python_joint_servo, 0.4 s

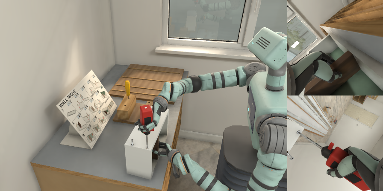R joints 84 12 -49 80 67 -47 -53, 543 227 318, 83 43 -34, -48 87 -7, 11, tips 13 23 105, 18 52 100, 4 41 90. L joints 9 15 -17 111 55 -34 -105, 514 95 78, 99 -3 -17, 3 100 1, 11, tips 13 -27 104, 19 -51 105, 6 -51 104. Torso joints 241. Base. Camera 331 929 912, 22 -82 -52, -97 -25 -2
right.servo_j([1.467, 0.201, -0.863, 1.404, 1.161, -0.819, -0.919])
right.gripper.move(0.011)
right.move_thumb(0.013, 0.023, 0.105)
right.move_index(0.018, 0.052, 0.100)
right.move_middle(0.004, 0.041, 0.090)
left.servo_j([0.154, 0.258, -0.297, 1.941, 0.951, -0.591, -1.837])
left.gripper.move(0.011)
left.move_thumb(0.013, -0.027, 0.104)
left.move_index(0.019, -0.051, 0.105)
left.move_middle(0.006, -0.051, 0.104)
torso.move(0.241)
base.move(0.000, 0.000, 0.000)

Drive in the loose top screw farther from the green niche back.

right.servo_j([1.458, 0.187, -0.866, 1.400, 1.089, -0.829, -0.873])
right.gripper.move(0.000)
right.move_thumb(0.018, 0.057, 0.093)
right.move_index(0.017, 0.032, 0.091)
right.move_middle(0.005, 0.027, 0.077)
left.servo_j([0.157, 0.256, -0.297, 1.928, 0.952, -0.585, -1.841])
left.gripper.move(0.000)
left.move_thumb(0.024, -0.070, 0.073)
left.move_index(0.016, -0.027, 0.093)
left.move_middle(0.004, -0.031, 0.093)
